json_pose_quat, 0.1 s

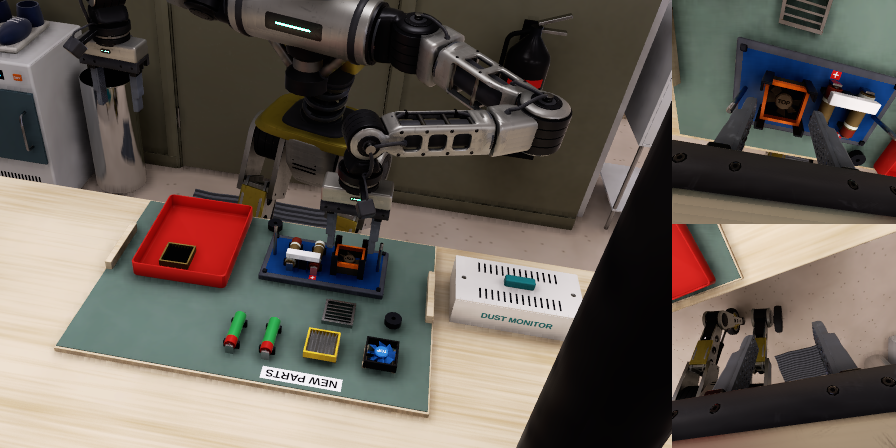R 325 -245 1024, 0 0 -100, 17 -98 0, 60. L 372 252 921, 0 0 -100, 26 -96 0, 58. Camera 1172 513 1614, -74 -27 -62, -40 91 8
{"right": {"position": [0.325, -0.245, 1.024], "rotation": [0.001, -0.996, -0.087, -0.001], "gripper": 0.060}, "left": {"position": [0.372, 0.252, 0.921], "rotation": [0.002, -0.991, -0.134, -0.002], "gripper": 0.058}}

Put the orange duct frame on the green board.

{"right": {"position": [0.325, -0.246, 1.024]}, "left": {"position": [0.372, 0.252, 0.905], "rotation": [0.002, -0.991, -0.134, -0.003]}}
